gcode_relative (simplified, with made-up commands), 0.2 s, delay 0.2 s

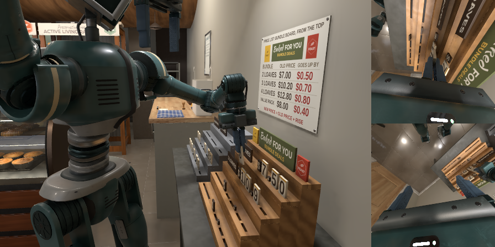R 301 -81 1343, 0 0 -100, 0 100 0, 110. L 420 207 1041, 16 -2 -99, 86 50 12, 5. Base. Camera 571 -542 1288, -41 89 -22, 91 42 0

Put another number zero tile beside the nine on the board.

T2 G91 G1 X26.9 Y-40.6 Z-0.5 A-0.5 B-0.5 C0.1 S0.0
